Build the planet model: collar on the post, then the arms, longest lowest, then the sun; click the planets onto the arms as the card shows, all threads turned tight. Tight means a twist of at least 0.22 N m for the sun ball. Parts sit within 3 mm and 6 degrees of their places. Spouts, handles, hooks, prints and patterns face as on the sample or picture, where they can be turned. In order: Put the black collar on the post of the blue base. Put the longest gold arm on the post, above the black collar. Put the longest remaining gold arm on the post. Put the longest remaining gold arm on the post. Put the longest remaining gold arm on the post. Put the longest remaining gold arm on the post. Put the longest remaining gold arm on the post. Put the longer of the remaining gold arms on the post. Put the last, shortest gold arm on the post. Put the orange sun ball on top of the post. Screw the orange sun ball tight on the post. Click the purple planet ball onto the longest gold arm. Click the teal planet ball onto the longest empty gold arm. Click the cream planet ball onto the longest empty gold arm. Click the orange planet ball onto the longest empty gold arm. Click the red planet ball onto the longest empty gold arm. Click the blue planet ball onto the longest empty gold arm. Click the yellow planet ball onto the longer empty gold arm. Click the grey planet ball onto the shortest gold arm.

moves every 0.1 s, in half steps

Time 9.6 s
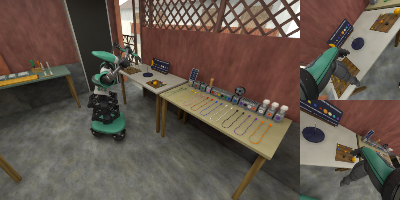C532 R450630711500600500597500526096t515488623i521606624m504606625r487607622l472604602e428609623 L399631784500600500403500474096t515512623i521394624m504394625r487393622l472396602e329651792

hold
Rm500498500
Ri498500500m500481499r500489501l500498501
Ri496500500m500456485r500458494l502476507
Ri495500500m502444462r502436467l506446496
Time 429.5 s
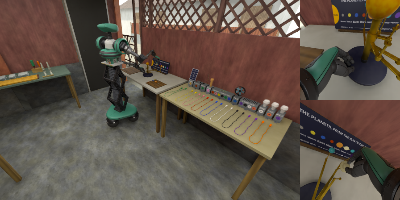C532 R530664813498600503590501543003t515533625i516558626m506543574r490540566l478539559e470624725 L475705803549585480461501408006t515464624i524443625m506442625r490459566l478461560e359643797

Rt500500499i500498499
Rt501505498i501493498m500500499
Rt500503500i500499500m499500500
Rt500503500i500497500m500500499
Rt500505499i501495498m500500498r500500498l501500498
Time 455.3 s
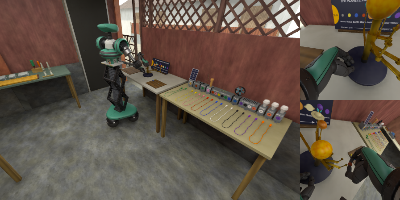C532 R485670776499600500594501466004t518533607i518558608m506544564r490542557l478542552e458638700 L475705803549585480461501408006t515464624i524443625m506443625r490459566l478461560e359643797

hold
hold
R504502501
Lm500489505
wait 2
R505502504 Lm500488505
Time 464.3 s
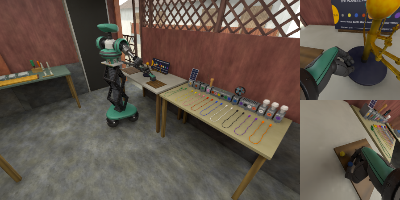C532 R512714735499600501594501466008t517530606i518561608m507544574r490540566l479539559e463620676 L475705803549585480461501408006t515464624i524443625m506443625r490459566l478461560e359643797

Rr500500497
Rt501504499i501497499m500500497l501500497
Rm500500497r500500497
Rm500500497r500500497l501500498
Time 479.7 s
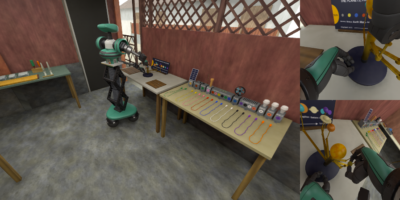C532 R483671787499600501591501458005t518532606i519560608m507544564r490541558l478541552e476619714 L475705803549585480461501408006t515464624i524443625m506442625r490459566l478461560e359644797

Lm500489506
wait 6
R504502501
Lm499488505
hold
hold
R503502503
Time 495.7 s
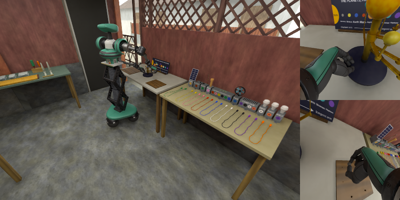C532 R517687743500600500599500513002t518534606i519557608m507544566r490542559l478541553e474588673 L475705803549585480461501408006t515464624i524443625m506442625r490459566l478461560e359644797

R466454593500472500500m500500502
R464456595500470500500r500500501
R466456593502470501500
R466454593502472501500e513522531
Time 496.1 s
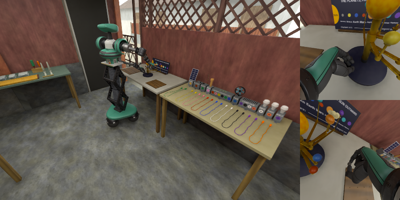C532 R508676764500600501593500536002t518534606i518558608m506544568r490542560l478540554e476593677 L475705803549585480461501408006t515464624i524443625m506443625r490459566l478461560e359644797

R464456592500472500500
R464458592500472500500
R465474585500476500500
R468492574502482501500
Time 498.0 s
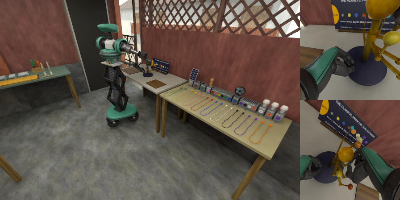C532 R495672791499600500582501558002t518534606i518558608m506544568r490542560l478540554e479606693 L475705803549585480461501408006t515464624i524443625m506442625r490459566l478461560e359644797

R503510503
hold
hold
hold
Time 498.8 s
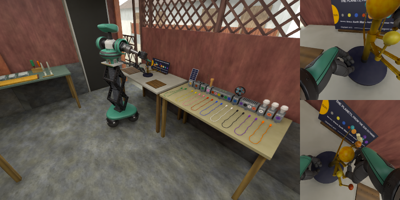C532 R494672791499600500582501558003t518533606i518558608m506544568r490542560l478540554e479606693 L475705803549585480461501408006t515464624i524443625m506442625r490459566l478461560e359644797

R503494503t500498500i500503500
R503492503t500497500i499504500m500500501r500500501
R503492503t500505500i500495500m500499507r500499506l501499505
R503492503t500505500i500495500 Lm500490506
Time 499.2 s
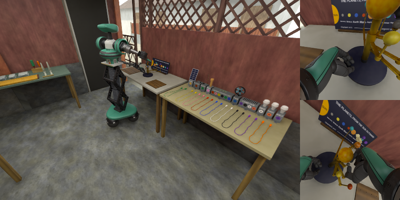C532 R494670791499600500582501558003t518533606i518559608m506543572r490541563l479539557e479606693 L475705803549585480461501408006t515464624i524443625m506442625r490459566l478461560e359644797

Rt500504500m500500505
Rt500502500i501495500
Rt500502500i501495500
Lm500489505
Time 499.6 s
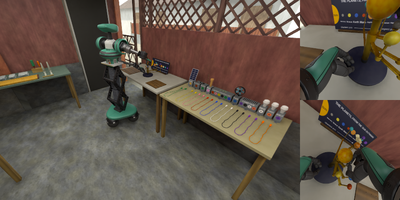C532 R494670791499600500582501558000t518537606i519553608m506543574r490541566l479539559e479606693 L475705803549585480461501408006t515464624i524443625m506443626r490459566l478461560e359644797

Rt500503500
Rt500504500
Rt500504500
Rt500504500
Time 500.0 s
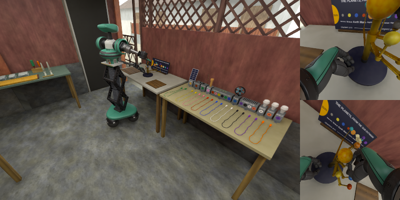C532 R494670791499600500582501558000t517540607i519552609m506544575r490541566l479539559e479606693 L475705803549585480461501408006t515464624i524443625m506443626r490459566l478461560e359644797

Rt500501498i500497498m500500499
Rt500502498i500496498m500500497r500500497l500501498
Rl500500497
R503506503m500500497r500500497
R503510503m500500497r500500497l500500498 Lm500488505
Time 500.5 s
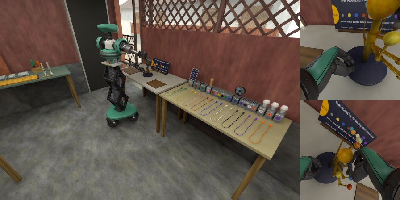C532 R495670792500600500582501558000t517540606i519551608m507544571r490541563l479539557e479606693 L475705803549585480461501408006t515464624i524443625m506443626r490459566l478461560e359644797

R502512501m500500497r500501498l500501498
R502512501
R502516501t501503499i501497499
R502518501t501506497i501495497m500500498r500500499l501500499 Lm499489504
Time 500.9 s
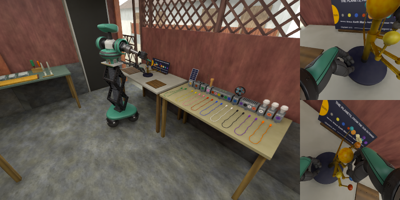C532 R495671792500600500582500557000t517540606i520550607m507544569r490541561l478540555e479606693 L475705803549585480461501408006t515464624i524443625m507442626r490459566l478461560e359644797

R500522500t501507497i501494497m500500497r500500497l501501498
R500524500m500500497
R500528500m500500497l500501498
Rr500501498l500501498
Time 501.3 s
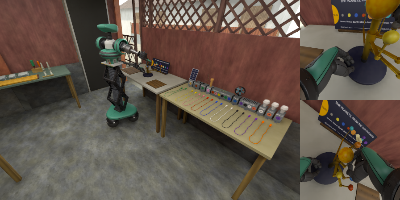C532 R495671792500600501582499557000t517540605i520550606m507544565r490541558l479541553e479606693 L475705803549585480461501408007t515464624i524443625m506441625r490459566l478461560e359644797

R500528500m500501498 Lm500492505
Rm500501498r500501498
hold
L496526505m499493504
R502514501t501506499i501495499m500500501 L496514505
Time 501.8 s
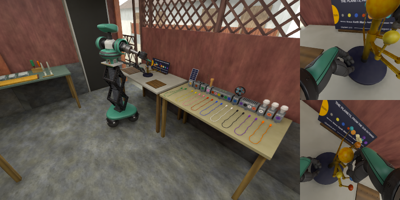C532 R495672792500600501582499557000t517539604i520550605m507545563r490542556l478542551e479607693 L475705803549585480461501408007t515464624i524443625m507441626r490459566l478461560e359644797

R502490501t501503500i500500501m500498503r500499504l501499503 L498492506e495494519
R511472493t501496502i499508502m499500507r500498508l501497505 L488476511t500506500i500494500m499487503e487492538
R523458478t500488501i498516501m499499510l500498504 L476466517t500512500i500488500m499482501e474492551
R536450462t499483501i497519501 L462458521t500516500i500484500m500488497e461496554
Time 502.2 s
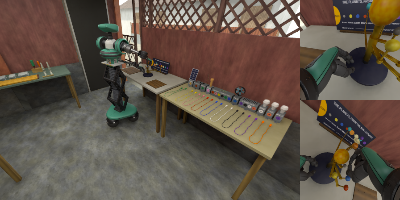C532 R497667790499600500582501557000t518536606i519558608m506544569r490540563l479539556e479603691 L473701805548586480462500407020t515469624i524438625m505428629r490459566l478461560e356643803

R548438457t498483500i497517500m500500505r500500502l500500502 L461444532m501496496e457496553
R562428458t499489500r500500502 L465430543m501502497e457494553
R571424460501500498500 L468424552e460490550
R570428464l500500502 L469424554e462486549
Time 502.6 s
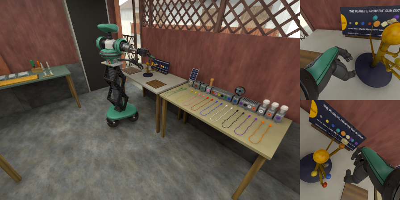C532 R509653781500600501582500557024t516520606i516574608m506544574r490540566l479539557e479593682 L465688813548585480462500407040t515480624i524426625m506425625r490459566l478461560e347642814

R565432468 L470424556e464488538
R551444472l500500502 L471428551
R539456478 L472434544
R523474485 L478446536
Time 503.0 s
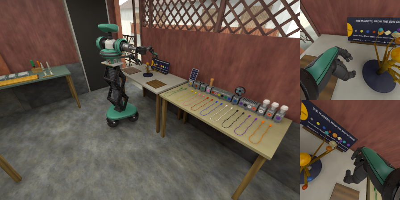C532 R520641775500600501582499558025t517519606i516575608m506544574r490540566l479539559e477587678 L459673823548585480462499408040t515480624i524426625m506426625r490459566l478461560e340639821

R511490493 L486462527
L492478516
L497490507
hold
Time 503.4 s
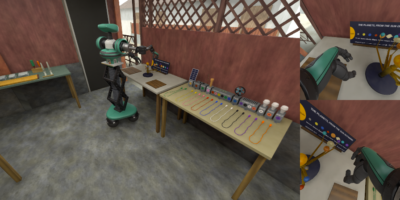C532 R522640774500600501582499558025t517519606i516575608m506544574r490540566l479539560e477586677 L457668827548585480462499408040t515480624i524426625m506426625r490459566l478461560e338638824

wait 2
L500500500
R497498500
hold
R498498499
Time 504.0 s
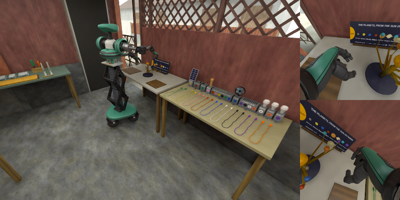C532 R521640774500600501582499558025t517519606i516575608m506544574r490540566l479539560e477586677 L457668827548585480462499408040t515480624i524426625m506426625r490459566l478461560e339638824

hold
hold
hold
hold
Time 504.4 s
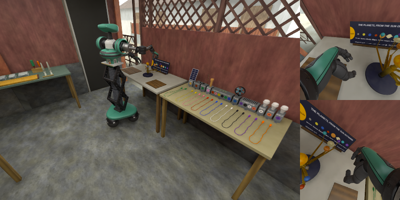C532 R521639774500600501582499557025t517519606i516575608m506544574r490540566l479539560e477586677 L457668827548585480462499408040t515480624i524426625m506426625r490459566l478461560e339638824

hold
hold
hold
hold
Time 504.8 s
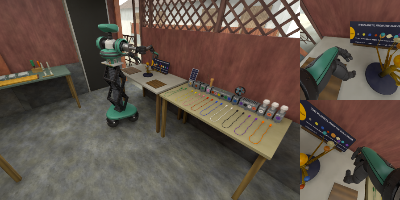C532 R521639774500600501582499557025t517519606i516575608m506544574r490540566l479539560e477586677 L457668827548585480462499408040t515480624i524426625m506426625r490459566l478461560e339638824

done
